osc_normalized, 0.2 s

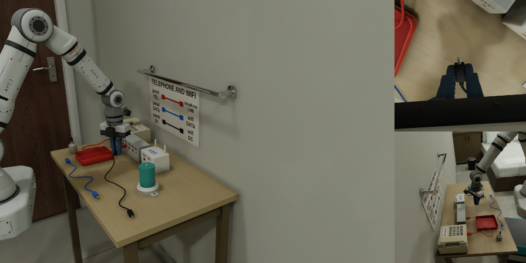R 480 186 76, -1 -1 -100, 77 -64 0, 14. Base. Camera 327 -1073 598, 35 88 -33, 93 -37 1

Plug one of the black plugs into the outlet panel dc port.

[0.086, 0.080, -0.025, -0.005, 0.002, -0.420, 1.00, 0.000, 0.000, 0.000]
